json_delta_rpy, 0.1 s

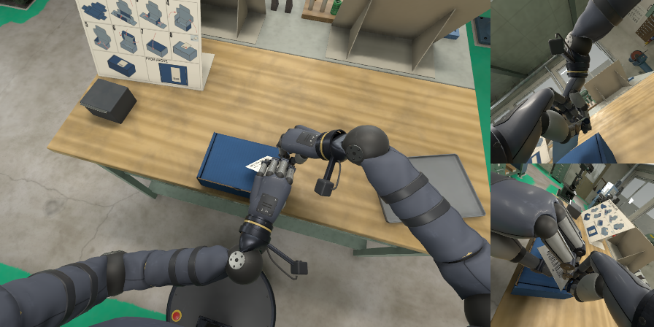R 514 -94 981, 2 7 -100, 33 94 7, 0, tips 15 41 124, 21 51 126, 4 50 125, -13 51 121, -28 53 109. L 459 -95 1023, 79 -8 -61, -60 8 -79, 13, tips 15 -32 124, 21 -61 125, 4 -61 125, -13 -61 122, -27 -64 109. Base. Camera 254 -60 1527, 37 11 -92, 28 -96 -1

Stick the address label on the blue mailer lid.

{"left": {"position": {"x": 3.0, "y": 20.0, "z": -0.6}, "rotation": {"roll": -0.1, "pitch": -0.9, "yaw": 1.9}}}
